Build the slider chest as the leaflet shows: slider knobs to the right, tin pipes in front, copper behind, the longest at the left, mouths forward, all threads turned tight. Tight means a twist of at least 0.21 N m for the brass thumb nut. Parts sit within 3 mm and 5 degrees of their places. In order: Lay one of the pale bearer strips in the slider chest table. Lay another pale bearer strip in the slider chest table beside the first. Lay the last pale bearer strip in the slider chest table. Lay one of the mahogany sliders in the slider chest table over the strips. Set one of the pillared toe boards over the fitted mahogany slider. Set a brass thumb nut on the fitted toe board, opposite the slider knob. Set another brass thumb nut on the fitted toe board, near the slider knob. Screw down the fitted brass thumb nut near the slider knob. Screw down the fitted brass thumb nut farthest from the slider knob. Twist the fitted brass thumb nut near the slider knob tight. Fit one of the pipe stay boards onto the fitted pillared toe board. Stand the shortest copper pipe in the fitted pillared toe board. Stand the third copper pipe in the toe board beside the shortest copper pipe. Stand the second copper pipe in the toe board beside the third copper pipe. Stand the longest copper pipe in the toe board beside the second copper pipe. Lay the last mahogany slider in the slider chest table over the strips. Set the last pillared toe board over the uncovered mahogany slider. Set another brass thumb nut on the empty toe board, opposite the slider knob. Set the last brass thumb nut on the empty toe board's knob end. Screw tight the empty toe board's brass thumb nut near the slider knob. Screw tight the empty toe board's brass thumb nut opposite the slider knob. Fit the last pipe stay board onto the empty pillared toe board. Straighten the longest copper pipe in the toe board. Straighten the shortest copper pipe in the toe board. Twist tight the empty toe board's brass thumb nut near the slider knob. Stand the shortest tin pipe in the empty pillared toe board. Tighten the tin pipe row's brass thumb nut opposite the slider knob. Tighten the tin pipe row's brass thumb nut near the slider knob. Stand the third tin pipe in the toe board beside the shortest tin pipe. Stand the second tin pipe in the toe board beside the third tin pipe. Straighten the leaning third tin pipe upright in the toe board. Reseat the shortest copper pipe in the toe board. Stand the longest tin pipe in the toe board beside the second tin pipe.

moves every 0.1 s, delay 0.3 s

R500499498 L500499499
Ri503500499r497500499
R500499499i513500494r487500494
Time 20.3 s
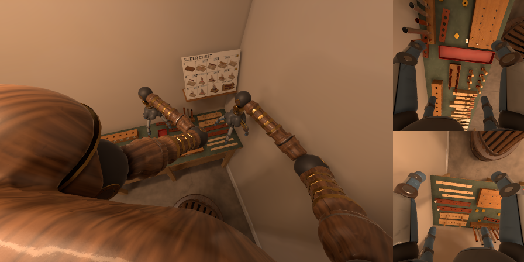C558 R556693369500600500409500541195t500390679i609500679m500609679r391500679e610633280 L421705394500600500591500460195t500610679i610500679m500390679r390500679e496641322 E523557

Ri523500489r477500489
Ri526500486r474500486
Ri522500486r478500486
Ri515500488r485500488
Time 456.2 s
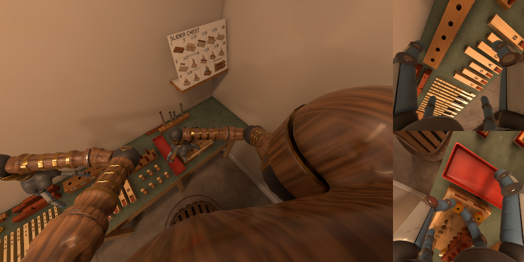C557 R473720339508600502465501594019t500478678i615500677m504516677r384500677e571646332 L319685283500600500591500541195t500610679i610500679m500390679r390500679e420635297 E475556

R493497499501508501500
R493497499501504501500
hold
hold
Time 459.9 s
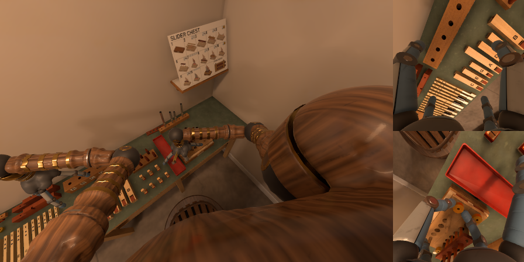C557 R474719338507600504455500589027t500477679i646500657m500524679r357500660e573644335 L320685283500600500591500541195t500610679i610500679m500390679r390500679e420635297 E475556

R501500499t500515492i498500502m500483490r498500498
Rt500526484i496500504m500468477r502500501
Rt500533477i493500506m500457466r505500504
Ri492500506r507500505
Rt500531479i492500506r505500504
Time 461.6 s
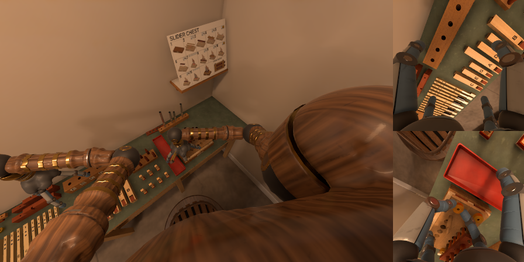C557 R473720339508600503461501592019t500480679i617500676m501518678r376500674e570645334 L319685284500600500591500541195t500610679i610500679m500390679r390500679e420635297 E475556

R493499500501511501500
hold
hold
hold
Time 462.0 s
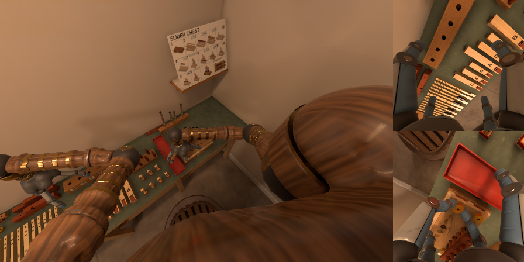C557 R473720339509600503464501593019t500480679i616500677m501518677r376500674e570646333 L319685284500600500591500541195t500610679i610500679m500390679r390500679e420635297 E475556

R493499500501505502500
R493499500501507502500
R493499500501506501500
hold
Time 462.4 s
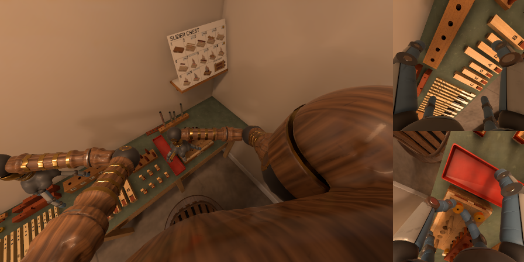C557 R473720339509600502469501595019t500479679i616500677m502518677r376500674e570647332 L319685284500600500591500541195t500610679i610500679m500390679r390500679e420635297 E475556

hold
R492499500501501502500t500526484m498468478r496500498
Rt500509496m499488494r499500499
Rt500499500m500501500r499500500
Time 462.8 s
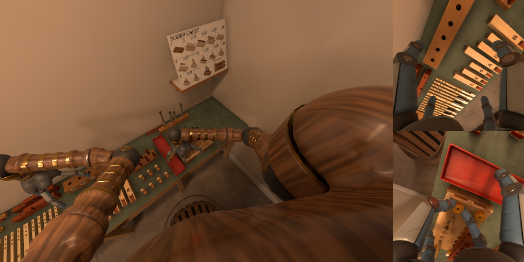C557 R473720339510599501475501597019t500479679i616500677m503518677r376500674e569648331 L319685284500600500591500541195t500610679i610500679m500390679r390500679e420635297 E475556

Rm500502500r501500501
Rt500500499m501503500r504500503
Rt500499499m500504501
Rt500497499i509500496m499506501r494500496
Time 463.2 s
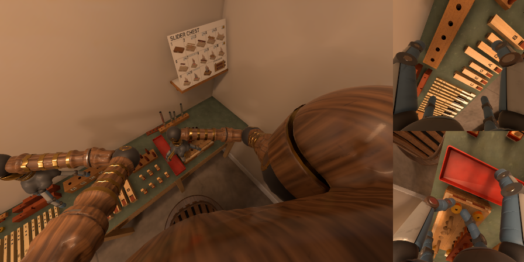C557 R471719339509600502474501597021t500476680i616500677m502517677r375500673e569648331 L319685284500600500591500541195t500610679i610500679m500390679r390500679e420635297 E475556

Rt500497499i519500490m498506501r486500491
Ri520500488m498505501r480500486
Rt500500499i518500488m498504501
R501499499t500501500i513500490r492500494
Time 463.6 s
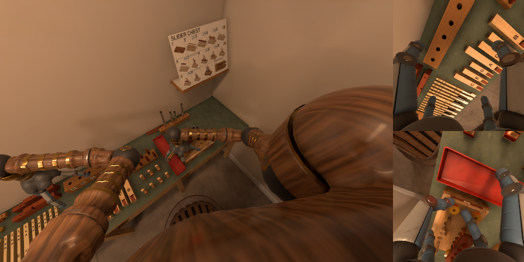C557 R471719339508600502475500597028t500474679i620500675m502522678r377500675e569649331 L320685283500600500591500541195t500610679i610500679m500390679r390500679e420635297 E475556

R503499498i509500493r495500495
R505499498i506500495r495500495
R505497498r495500496
R504494499r495500496
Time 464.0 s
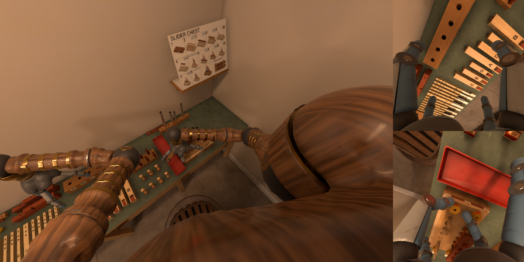C557 R472719339508600502475500597033t500473679i641500661m500526679r360500663e570649331 L320685283500600500591500541195t500610679i610500679m500390679r390500679e421635297 E475556

R503488499r495500496
R502484499r495500496
R501482499
R500483499e498495507
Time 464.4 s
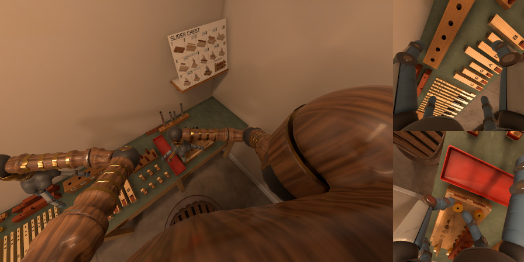C557 R473717339508600502475500597033t500473679i646500658m500527679r358500661e571648330 L320685283500600500591500541195t500610679i610500679m500390679r390500679e420635297 E475556

R500489499
hold
hold
Rt500494500i502500497m500492500r497500496
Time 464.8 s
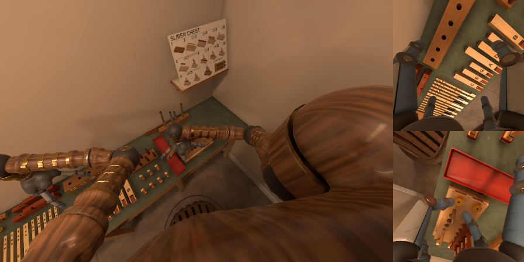C557 R473710338508600502475500597033t500473679i646500658m500527679r354500658e572647332 L320685283500600500591500541195t500610679i610500679m500390679r390500679e420635297 E475556

Ri493500506m500484492r506500505
Ri483500513m500483491r517500513
Ri483500512m500483490r517500512
Ri483500512m500484489r517500512
Ri482500510m500485489r518500510
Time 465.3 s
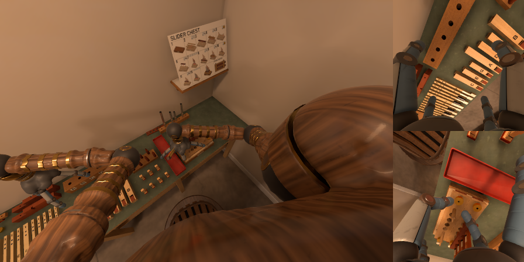C557 R474710338508600502475500597031t500469679i645500658m500520678r354500657e572646332 L320685283500600500591500541195t500610679i610500679m500390679r390500679e420635297 E475556

R501499499i481500509m500486488r518500509
Ri481500509m500487487r519500509
Ri481500507m500487487r519500507
Ri480500506m500488486r520500506
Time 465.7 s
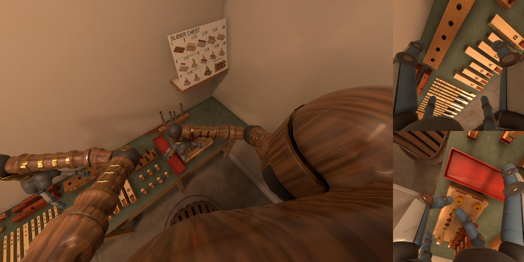C557 R474710338508600502475500597012t500468679i625500673m500500664r375500672e572646332 L320685283500600500591500541195t500610679i610500679m500390679r390500679e420635297 E475556

Ri480500505m500489486r520500505
Rt500503498i480500504m500490485r520500504
Rt500516497i480500503m500492486r520500503
Rt500518497i480500502m500495489r520500502
